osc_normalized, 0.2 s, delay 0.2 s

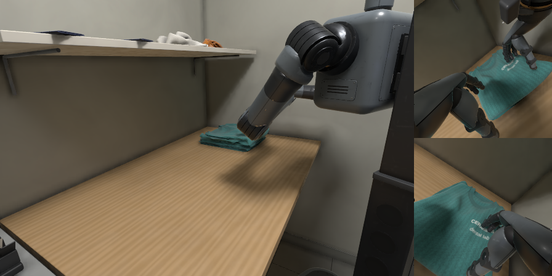R 695 -146 907, -16 6 -99, 89 45 -11, 88, tips 17 -6 123, 28 99 125, 6 99 124, -17 99 121. L 551 -25 951, 5 -5 -100, -94 -35 -3, 88, tips 17 6 124, 28 -99 125, 6 -99 125, -17 -99 121. Base. Camera -323 757 1251, 83 -47 -31, -50 -87 -3

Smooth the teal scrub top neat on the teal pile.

[-0.002, 0.004, -0.053, 0.000, 0.000, 0.000, -0.83, 0.000, 0.000, 0.000, 0.000, 0.000, 0.000, 0.000, 0.000, 0.000, 0.000, 0.000, 0.000, 0.001, -0.017, -0.012, -0.017, 0.015, 0.007, -0.84, 0.000, 0.000, 0.000, 0.000, 0.000, 0.000, 0.000, 0.000, 0.000, 0.000, 0.000, 0.000, 0.000, 0.000, 0.000]
